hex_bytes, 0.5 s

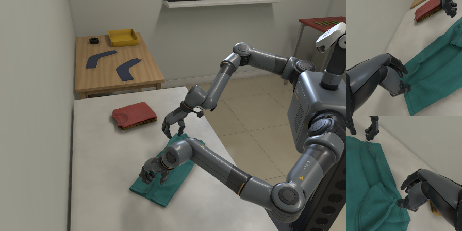R 20 803 977, 4 100 2, -98 4 -17, 27, tips 17 24 124, 25 68 124, 6 69 124, -15 69 121. L -50 818 717, 3 100 -2, 86 -3 -51, 28, tips 17 -24 123, 26 -69 125, 6 -69 124, -15 -69 121. Base. Camera 1671, 1 58 81, 100 -2 0

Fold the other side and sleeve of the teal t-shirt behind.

7E77A57DB7A3800800B708008008008008008008008008008008008007FA82E7D28697FB800B58800800800800800800800800800800800800800800800
